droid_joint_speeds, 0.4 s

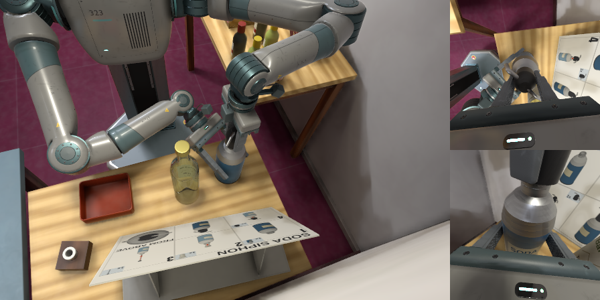R joints 66 -3 -98 112 4 -82 82, 525 269 85, 71 53 -47, 60 -80 0, 95. L joints 106 52 -94 120 103 -93 166, 509 258 221, 0 0 -100, 99 14 0, 49. Torso joints 647. Base. Camera 906 79 922, -46 18 -87, 24 97 8

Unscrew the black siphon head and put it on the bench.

[0.00, 0.01, 0.00, 0.06, 0.00, -0.05, 0.00, 0.00, 0.02, 0.00, 0.01, -0.01, 0.02, -0.02, -0.01, 0.69, 0.000, 0.000, 0.000, 0.000]
